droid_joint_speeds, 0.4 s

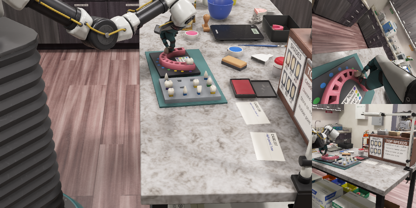R joints 43 16 61 52 -86 -85, 613 -265 62, 27 2 -96, 23 97 8, 4, tips 15 34 124, 15 61 125, 7 45 63, -10 43 56, -22 41 51. Torso joints 456. Base. Camera -489 -1150 706, 64 55 -54, 66 -75 1

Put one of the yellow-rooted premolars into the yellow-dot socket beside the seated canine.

[0.00, -0.01, -0.07, -0.03, 0.05, -0.03, 1.00, 0.000, 0.000, 0.000, 0.000, 0.000, 0.000, 0.000, 0.000, 0.000, 0.000, 0.000, 0.000, -0.001, 0.003, 0.000, 0.000, 0.000, 0.000, 0.000]
